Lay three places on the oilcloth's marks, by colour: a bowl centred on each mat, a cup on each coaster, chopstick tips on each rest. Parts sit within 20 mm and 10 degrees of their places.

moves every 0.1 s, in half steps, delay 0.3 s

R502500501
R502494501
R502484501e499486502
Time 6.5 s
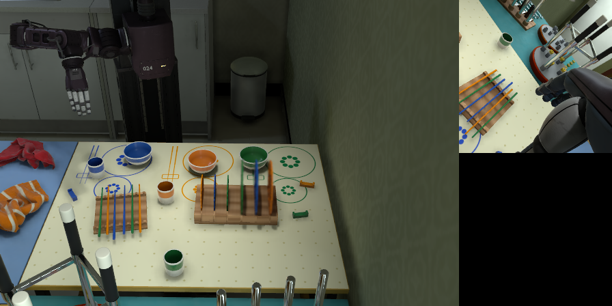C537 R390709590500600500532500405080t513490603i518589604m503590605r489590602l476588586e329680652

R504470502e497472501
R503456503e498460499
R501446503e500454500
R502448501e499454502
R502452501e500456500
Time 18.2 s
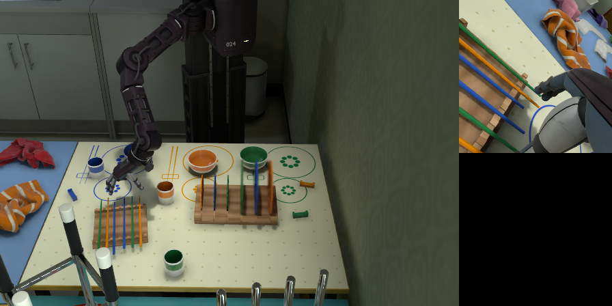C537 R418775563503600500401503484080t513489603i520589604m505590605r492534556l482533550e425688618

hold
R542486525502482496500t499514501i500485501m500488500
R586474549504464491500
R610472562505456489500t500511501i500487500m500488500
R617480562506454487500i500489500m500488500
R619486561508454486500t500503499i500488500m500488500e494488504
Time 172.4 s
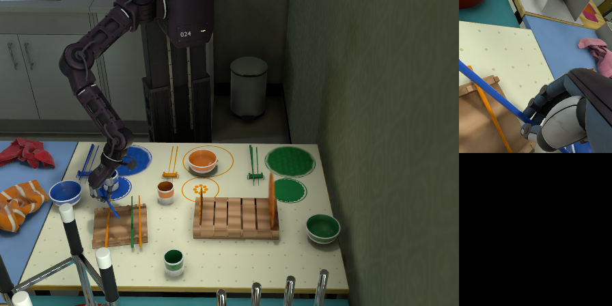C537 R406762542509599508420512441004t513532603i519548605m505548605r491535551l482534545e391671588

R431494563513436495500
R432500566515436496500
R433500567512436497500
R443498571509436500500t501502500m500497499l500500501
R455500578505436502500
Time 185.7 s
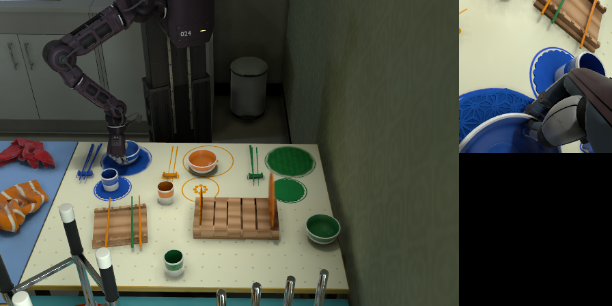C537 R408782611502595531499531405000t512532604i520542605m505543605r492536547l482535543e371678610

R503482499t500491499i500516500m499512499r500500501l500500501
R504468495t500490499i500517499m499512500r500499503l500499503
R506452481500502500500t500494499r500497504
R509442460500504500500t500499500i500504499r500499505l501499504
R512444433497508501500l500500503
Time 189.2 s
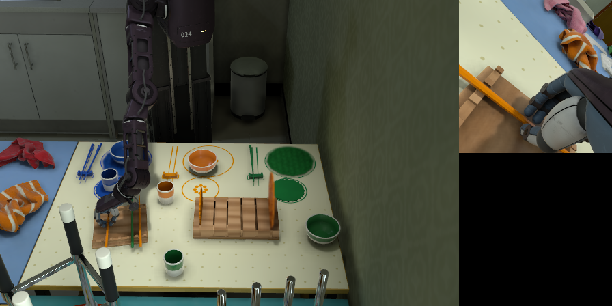C537 R407786535493600500401493489011t513529604i519553605m505552604r492534555l482533550e435703593

R501500503500498500500t500506500i500494500m500495500e482496496
Re468492493
R499500502498498499500t500506500i500493500m500495500e464490493
R499498502498496499500t500505500i500493500m500495500e466492492
R501498503t500505500i500493500m500495500e480494496
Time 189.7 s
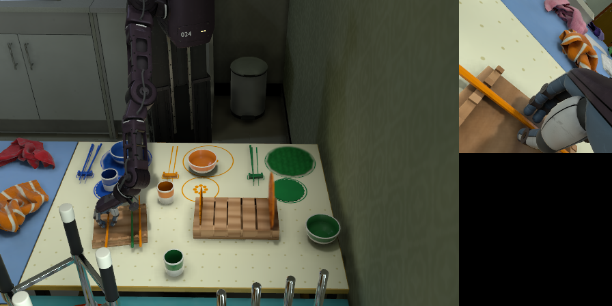C537 R407786535493600500401493489011t513527605i520551606m505552605r492534556l482533550e434703593

Rt500500499i500498499m500495500e495498498
Rt500505498i499495498m500499499l500500499e500502500
Rt500508497m500499498r500500498l500500498e500502500
Re500502500
R501496503t501508498r500500497l501500498
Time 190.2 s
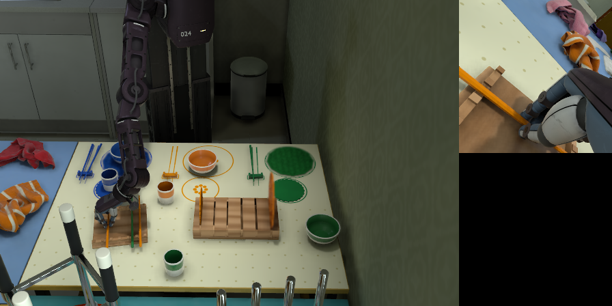C537 R407786535493600499401493487003t513529605i520545606m505546606r492534556l482533550e428701591

R501482503m500499500l501501498
R501466503
R499456502r500501498
R501458503
R501466503
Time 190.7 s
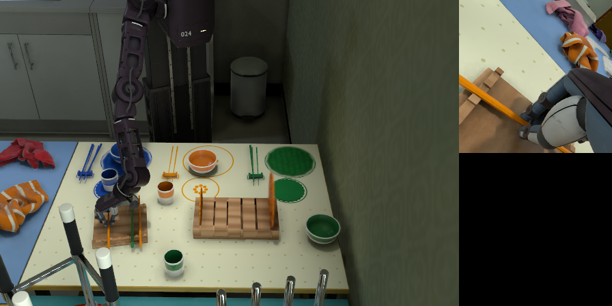C537 R407784535493600499401493487003t512530605i520544606m505546605r492534552l482533547e424699590

R501476503e483480490
Re494488493
hold
hold
hold
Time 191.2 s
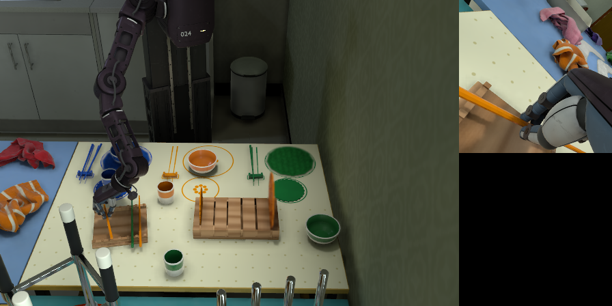C537 R407776535493600499401493487003t512530605i520543606m505547605r492535551l482534547e413691587

R507494510500482500500t503508498i500499500l500500499
R512490516502462501500
R515486526502446501500
R516486529503438499500
R518486530503436499500
R520486529503434499500e449468512
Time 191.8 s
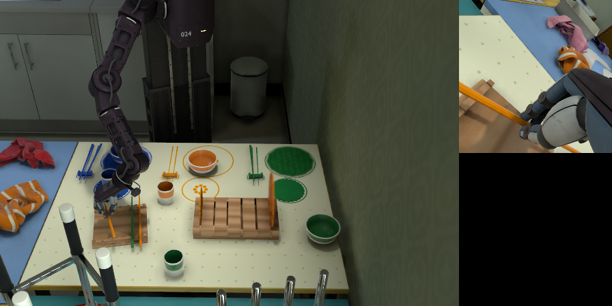C537 R408775536493600499404493474003t513530605i520544606m505547605r492535551l482534546e408688587

R522486529503432499500e450468513
R519486530503432499500e453474517
R518486530503434499500e454474519
R519486530503434499500
R524486535502432501500
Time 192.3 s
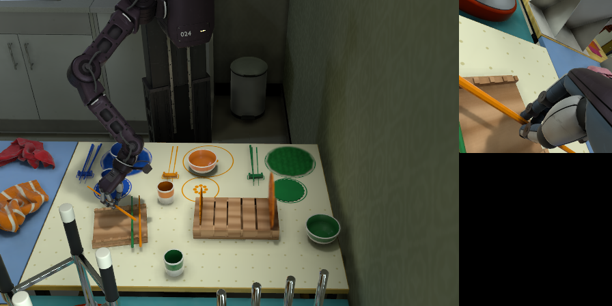C537 R413772543495600497435494424003t513531605i520545606m506547605r492535551l482534546e393680591

R527488543502432501500
R534494557502434501500
R542498569502432501500
R546500579502432501500e483492514
R548502589502434501500
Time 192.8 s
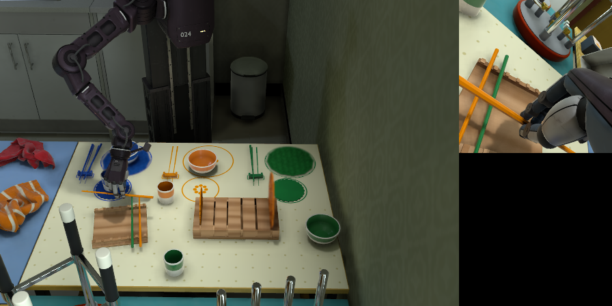C537 R418768552496600496491496401003t513531605i520545606m506547605r492535551l482534546e382674596

R552502595502434501500
R552504604504434502500
R552504610501436503500
R551506618501438503500
R549514622502440501500
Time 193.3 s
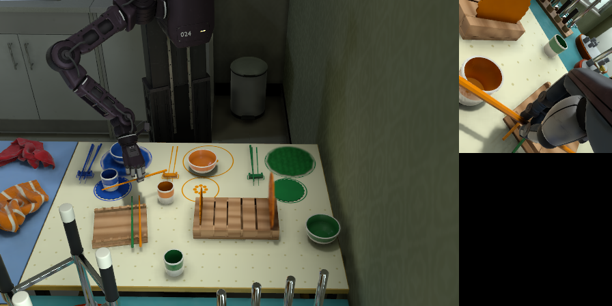C537 R430768573497600496550498413003t513531605i520545606m506547605r492535551l482534546e377673600

R545524620502442501500e513540506
R541536614500446500500e522552505
R536546601499452502500e532558501
R527554577499464502500e537556501
R518558554502476501500e535550505
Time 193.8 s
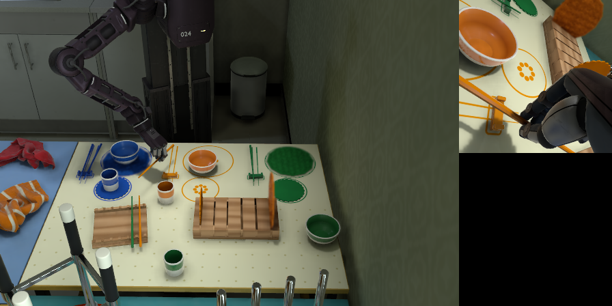C537 R443772604498600495589500454003t513531605i520545606m506547605r492535551l482534546e379680601

R509552528502488501500
R504540511
R501526503
R500514500500500500500
hold
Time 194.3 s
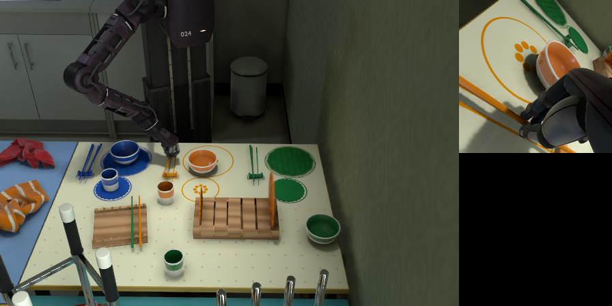C537 R449785622499600494598500481003t513531605i520545606m506547605r492535551l482534546e388693602

hold
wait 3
R503500499
hold
R503500499
hold
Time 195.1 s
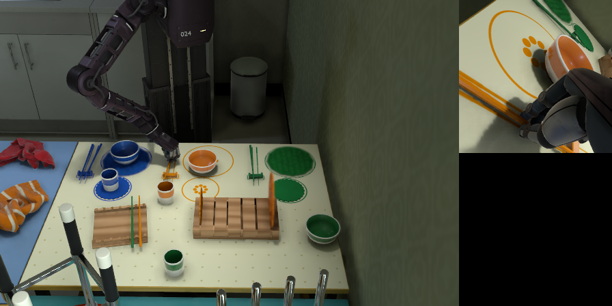C537 R449789622499600494598500482003t513531605i520545606m506547605r492535551l482534546e389696603

Ri499496498
Rt501505499i499497499
Rt500502500i500499500m500499500
R502498501t500499500i500501500m500501500
R502496501t500497500i500503500m500503500
R500494500t500495500i500507501m500505500
R501484498500502500500t500495499i500511500m500505500r500500502l500500501
